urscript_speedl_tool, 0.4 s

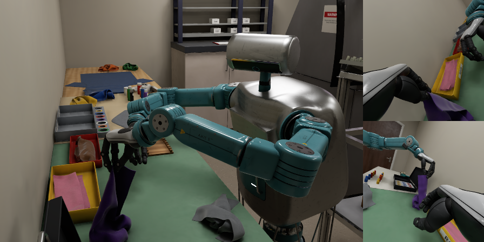R -131 468 1049, 25 84 -48, -38 -37 -85, 26, tips 15 26 124, 21 67 126, 4 67 125. L -174 389 837, -31 94 14, 86 34 -38, 0, tips 14 -39 125, 22 -48 125, 5 -47 126. Base. Camera 589, 0 31 95, 100 0 0

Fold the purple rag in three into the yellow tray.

speedl(in_tool([0.009, 0.001, -0.012, -0.05, 0.04, 0.13]), a=5) # right
rq_move(186) # right
set_thumb([0.000, 0.000, 0.000]) # right
set_index([0.000, 0.000, 0.000]) # right
set_middle([0.000, 0.000, 0.000]) # right
speedl(in_tool([0.011, 0.000, -0.007, 0.00, 0.05, -0.10]), a=5) # left
rq_move(255) # left
set_thumb([0.000, 0.000, 0.000]) # left
set_index([0.000, 0.000, 0.000]) # left
set_middle([0.000, 0.000, 0.000]) # left
set_base([0.000, 0.000, 0.000])
